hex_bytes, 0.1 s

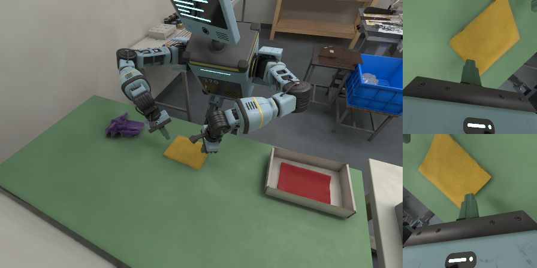R -198 673 611, 31 94 -14, -86 22 -46, 0. L -24 674 525, -30 94 16, -18 -22 96, 0. Base. Camera 751, -4 73 68, 100 5 0

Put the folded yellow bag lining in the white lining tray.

7F4792863794704601FFF8088698608576FC9F8FFF800800800
